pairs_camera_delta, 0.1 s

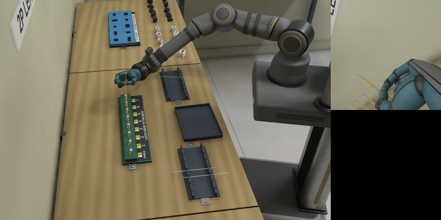R -131 -82 1241, 14 50 -85, -99 12 -9, 0, tips 15 33 90, 17 42 91, 6 37 53. Base. Camera 1647, 0 -78 -63

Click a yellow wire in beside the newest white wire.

position x=-1 y=+2 z=-1 rotation rx=-0.5 ry=+0.5 rz=+0.6 thumb thumb_x=+0 thumb_y=+4 thumb_z=-2 index index_x=+0 index_y=-4 index_z=-2 middle middle_x=+0 middle_y=+0 middle_z=+0 | base forward=+0 left=+0 turn_left=+0.0
